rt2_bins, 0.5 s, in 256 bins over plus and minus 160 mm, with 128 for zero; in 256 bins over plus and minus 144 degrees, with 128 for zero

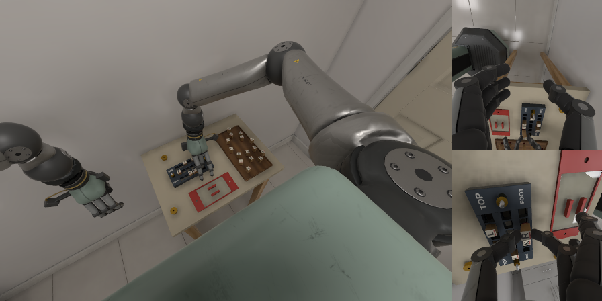R 486 -124 867, -21 15 -97, -98 -2 21, 10, tips 0 -16 144, 23 79 144, 0 12 146, -23 77 145. L 472 200 948, 0 0 -100, 100 0 0, 52, tips 0 35 145, 23 -34 147, 0 -34 147, -23 -34 147. Base. Head -31 56. Camera 117 -37 1501, 48 -29 -83, -52 -85 0

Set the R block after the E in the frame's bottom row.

0 127 127 126 128 128 128 255 128 128 128 128 128 128 128 128 128 128 128 128 128 128 128 128 128 128 151 128 128 128 128 128 128 128 128 128 128 128 128 128 128 128 128 128
